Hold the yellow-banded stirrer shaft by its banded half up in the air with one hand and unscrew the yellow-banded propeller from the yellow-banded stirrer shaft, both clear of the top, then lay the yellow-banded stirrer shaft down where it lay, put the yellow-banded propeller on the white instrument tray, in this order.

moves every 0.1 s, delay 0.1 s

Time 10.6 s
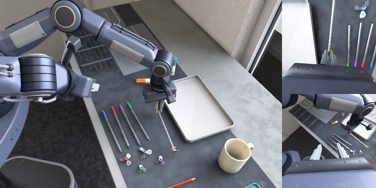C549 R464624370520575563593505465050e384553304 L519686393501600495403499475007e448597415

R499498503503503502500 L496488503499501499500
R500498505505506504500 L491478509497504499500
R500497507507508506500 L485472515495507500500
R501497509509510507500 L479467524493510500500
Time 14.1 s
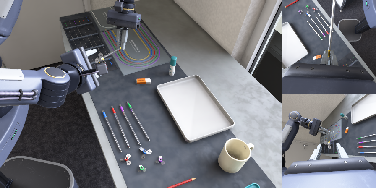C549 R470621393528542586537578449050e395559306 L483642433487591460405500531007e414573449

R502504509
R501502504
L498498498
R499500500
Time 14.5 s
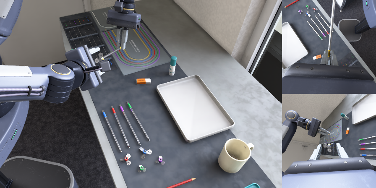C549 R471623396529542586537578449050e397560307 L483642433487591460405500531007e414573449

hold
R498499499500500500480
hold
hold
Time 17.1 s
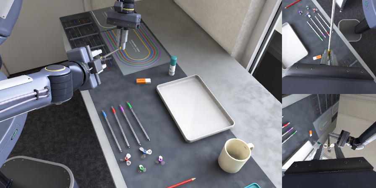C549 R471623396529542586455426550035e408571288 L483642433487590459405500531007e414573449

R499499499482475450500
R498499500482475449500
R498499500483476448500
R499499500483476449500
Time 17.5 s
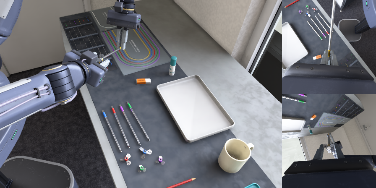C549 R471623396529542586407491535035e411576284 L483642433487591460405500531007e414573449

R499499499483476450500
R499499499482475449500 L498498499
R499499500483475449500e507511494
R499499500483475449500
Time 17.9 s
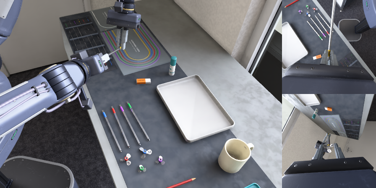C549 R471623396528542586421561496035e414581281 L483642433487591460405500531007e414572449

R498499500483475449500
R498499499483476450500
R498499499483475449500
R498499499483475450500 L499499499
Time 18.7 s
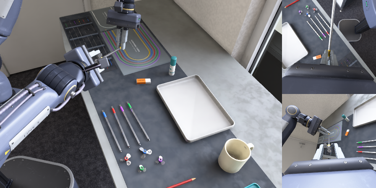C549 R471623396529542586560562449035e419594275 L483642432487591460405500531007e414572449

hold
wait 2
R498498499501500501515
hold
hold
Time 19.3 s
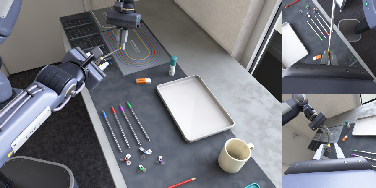C549 R471623396529542586569553451035e420595275 L483642432487591460405500531007e414572449

hold
hold
R499500499500500500500
R499500499501502503500
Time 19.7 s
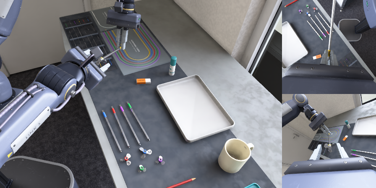C549 R471623395529542586569553451050e420595274 L483642433487591460405500531007e414572449

R499500499507510520500 L499499499499500500500
R498499500514519538500
R498499500517523548500
R498499499517524550500 L498498499
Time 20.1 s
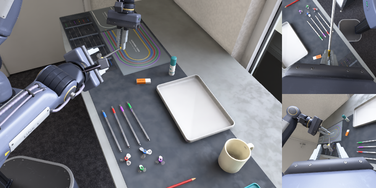C549 R471623396529542586528582451050e418591276 L483642433487591460405500531007e414573449

R499499498517525552500
R499499499517525550500
R499499500517525549500
R499499500518525551500
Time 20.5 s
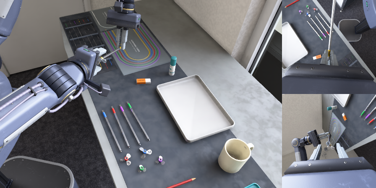C549 R471623396529542586450583476050e415584279 L483642433487591460405500531007e414572449

R499499499518524550500
R499499499517525551500
R498499499517525551500
R498499500517525551500
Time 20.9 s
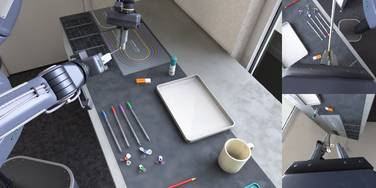C549 R471623396529542586406529517050e412578282 L483642433487591460405500531007e414572449

R499500499518525551500
R499499499517525550500
R499499499517525550500
R498499500517524549500
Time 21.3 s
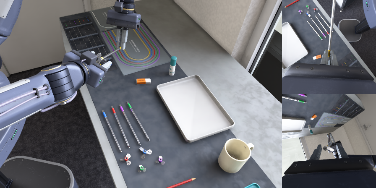C549 R471623396529542586424456547050e409573286 L483642433487591460405500531007e414572449

R499499499518525550500
R499499499518525551500
R498499499518525551500
R498499499518525551500
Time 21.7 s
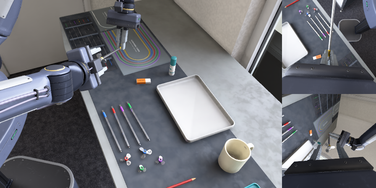C549 R471623396529542586492411546050e406569290 L483642433487591460405500531007e414572449

R499500499518525551500
R499499500517524550500
R499499499517525550500
R498499499518525551500
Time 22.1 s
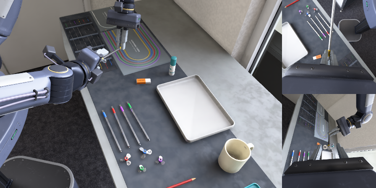C549 R471623396529542586565426515050e403565296 L483642433487591460405500531007e414572449

R499500499518525551500
R499499499517525550500
R499499500517525551500
R498499500518525551500
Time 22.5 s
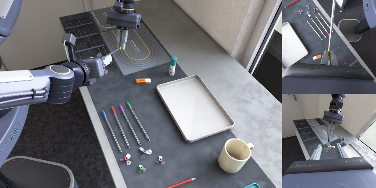C549 R471623396528542586596489474050e400562301 L483642433487591460405500531007e414572449

R499499499518525551500
R499499499516523547500
R499499499510515530500
hold
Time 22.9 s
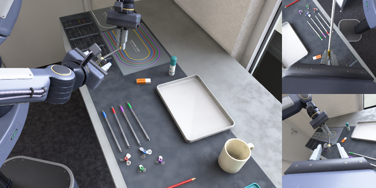C549 R471623396528542586571552452050e398561305 L483642433487591460405500531007e414572449

hold
R498499500500500500480
hold
hold
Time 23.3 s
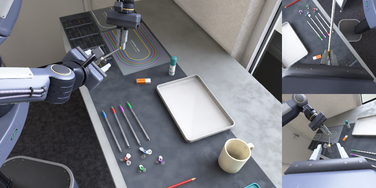C549 R471623396528542586569553451050e398561305 L483642433487591460405500531007e414572449

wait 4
R498499499500500500494
hold
hold
hold
R499500499493490480500
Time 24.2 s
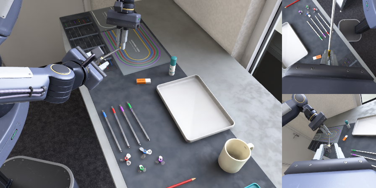C549 R471623396529542586569553451035e398561305 L483642433487591460405500531007e414572449

R499499499486480460500
R499499499483475449500
R499499499483475449500
R498500499483475449500e506505491
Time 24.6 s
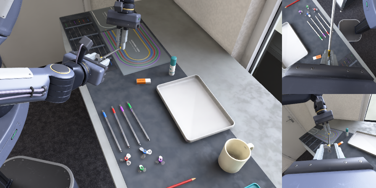C549 R471623396529542586595500468035e400562301 L483642433487591460405500531007e414573449

R498499499483475449500
R498499499482475449500
R499499499483475450500 L499499499
R499499499483475450500
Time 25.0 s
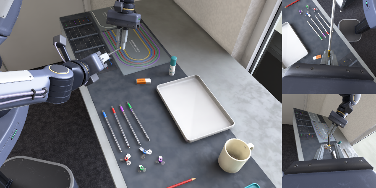C549 R471623396529542586573432509035e403565296 L483642433487590459405500531007e414573449

R499499499483475450500
R498499499482475449500
R498499499482475449500
R498499499482475448500
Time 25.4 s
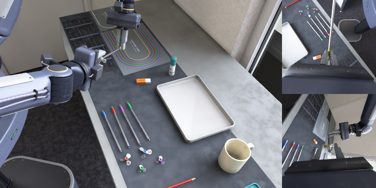C549 R471623396529542586504410543035e406568291 L483642433487590459405500531007e414573449

R498500499482475449500
R498500499482475449500
R499499499482475449500
R499499499483475450500
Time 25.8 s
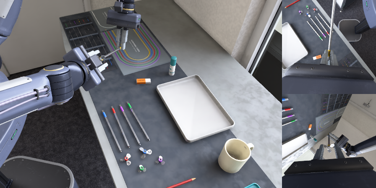C549 R471623396529542586431447549035e409573286 L483642433487590459405501531007e414573449

R499499499483475450500
R498499499482475449500
R498499499483476449500
R498499499483475449500
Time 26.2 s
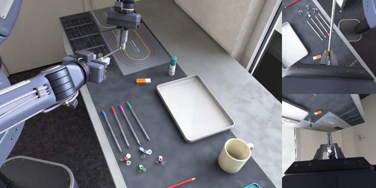C549 R471623396528542586404519522035e412578282 L483642433487590459405500531007e414573449

R499499499483475449500
R499499499482475449500
R498499500483475449500
R498499499483476450500
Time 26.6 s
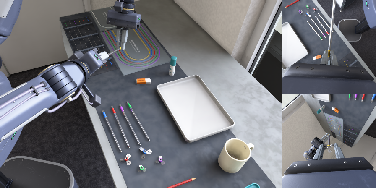C549 R471623396529542586441579481035e415584279 L483642433487590459405500531007e414573449

R498499499483475449500
R498498498483475450500
R498499498483475451500e507518493
R498498498483475450500
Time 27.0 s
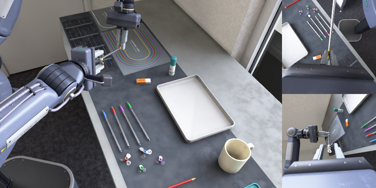C549 R471623396529542586516586452035e418591276 L483642432487590459405500531007e414573449

R498498498484476452500
R498498498491485470500
R498499498497494488500
hold
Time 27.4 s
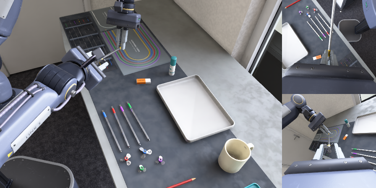C549 R471623395529542586569553451035e420596274 L483642432487590459405500531007e414573449

Re502505498
hold
hold
R498499499500500500500
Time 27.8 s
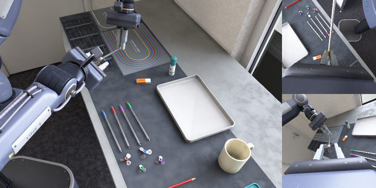C549 R471623395529542586570552451035e421597274 L483642432487590459405500531007e414572449

hold
hold
hold
R499499499500500500500
hold
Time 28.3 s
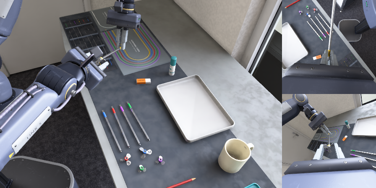C549 R471623395529542586570551451035e421596274 L483642432487590459405500531007e414573449

hold
R498499499
R498499499500500500515
hold
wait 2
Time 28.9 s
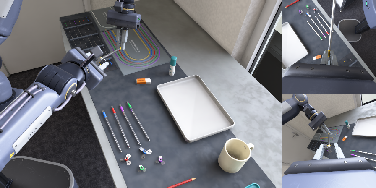C549 R471623396529543586571551451036e421597274 L483642433487590459405500531007e414573449

hold
hold
hold
R498499499505507514500
R498498498512517533500
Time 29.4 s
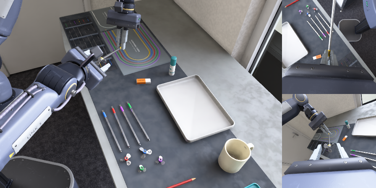C549 R471623396529543586570552451050e420596274 L483642433487591460405500531007e414573449

R498498498517523547500
R498499499518524550500
R499499500518525551500
R499499500517526551500
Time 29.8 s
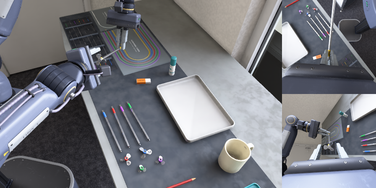C549 R471623395528542586506589455050e417589276 L483642433487591460405500531007e414573449

R499499499517525551500
R498499499517524550500
R499499499518525551500
R499499499517525549500
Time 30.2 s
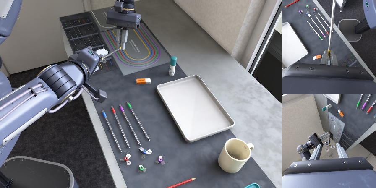C549 R471623395528542586432572487050e414582279 L483642433487591460405500531007e414573449

R499500499517524549500
R498499499517524550500
R499499499517525550500
R499499500517525551500
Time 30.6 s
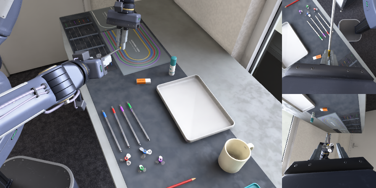C549 R471623395529542586404509527050e411577282 L483642433487591460405500531007e414573449

R498500500518525551500
R499499499518525551500
R498499499518525551500
R499499499517524549500
